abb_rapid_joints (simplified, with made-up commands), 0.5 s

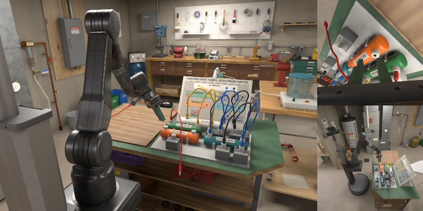R joints -12 34 101 -37 54 79, 524 -68 1007, 7 -49 -87, 70 65 -31, 27. Torso joints 496. Base. Camera -432 -467 1445, 86 37 -33, 39 -92 -2
MoveAbsJ [-11.7,33.7,100.7,-37.1,54.2,79.4], v10, fine, tool0;
g_MoveTo 26.7;
Set_torso [495.8];
Set_base [0.0,0.0,0.0];

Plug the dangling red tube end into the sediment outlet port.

MoveAbsJ [-6.1,25.6,112.8,-27.2,51.7,28.4], v300, fine, tool0;
Set_base [0.0,-0.1,0.0];
